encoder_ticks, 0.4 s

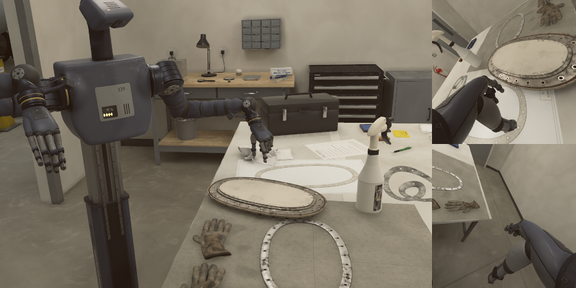R joints 110 82 -87 141 -102 83 -121, 399 -280 352, 0 0 -100, 100 0 0, 96, tips 15 -12 123, 21 106 124, 4 106 125, -13 107 122, -28 104 102. L joints -50 27 64 109 82 -71 -48, 192 565 93, 0 1 -100, -99 13 0, 47, tips 15 -4 125, 15 -89 126, 6 -44 74, -10 -40 66, -21 -39 60. Torso joints 902. Camera 1464 -494 719, -79 52 -32, 56 82 -4
3298,2982,1061,3648,886,2994,673,96,15,-12,123,21,106,124,4,106,125,-13,107,122,-28,104,102,1478,2353,2779,3292,2981,1241,1499,47,15,-4,125,15,-89,126,6,-44,74,-10,-40,66,-21,-39,60,902

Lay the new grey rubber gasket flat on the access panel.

3298,2982,1061,3648,886,2994,673,96,15,-12,123,21,106,124,4,106,125,-13,107,122,-28,104,102,1491,2426,2745,3185,3081,1163,1262,47,15,-5,125,15,-89,126,6,-44,73,-10,-40,66,-21,-39,59,902
